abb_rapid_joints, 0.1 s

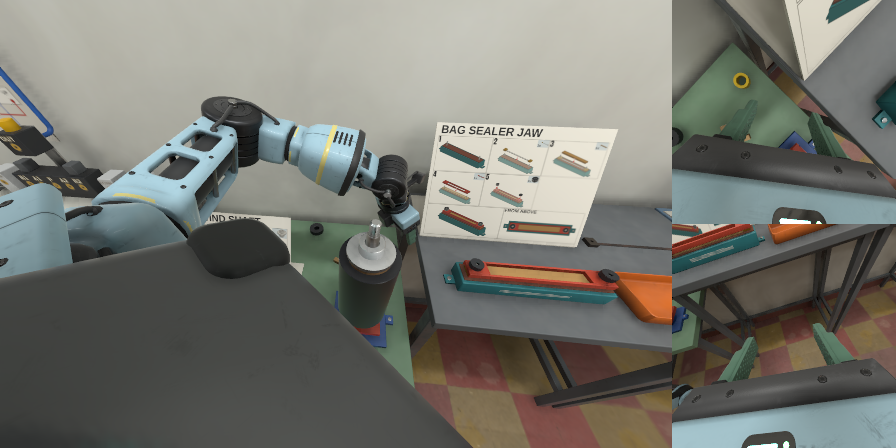R joints 71 102 -79 116 -30 15 -76, 432 -447 241, 69 44 -57, 55 -83 2, 78. L joints 116 48 -110 101 -105 56 41, 575 241 213, 37 -11 -92, -31 -95 -1, 72. Torso joints 446. Base. Head 46 45. Camera 147 59 663, 49 51 -71, 72 -69 0
T_ROB_R: MoveAbsJ [71.2,102.0,-79.0,115.6,-29.8,15.1,-76.3], vmax, fine, tool0;
T_ROB_R: g_MoveTo 77.9;
T_ROB_L: MoveAbsJ [116.5,47.8,-109.7,100.8,-105.4,55.7,40.9], vmax, fine, tool0;
T_ROB_L: g_MoveTo 71.9;
Set_torso [446.5];
Set_base [0.0,0.0,0.0];
Set_head [46.0,44.9];

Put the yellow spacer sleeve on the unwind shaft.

T_ROB_R: MoveAbsJ [71.2,101.9,-79.1,115.5,-29.8,15.1,-76.4], vmax, fine, tool0;
T_ROB_L: MoveAbsJ [111.6,48.5,-111.4,96.4,-113.6,49.3,47.3], vmax, fine, tool0;
Set_base [0.1,-0.2,0.0];
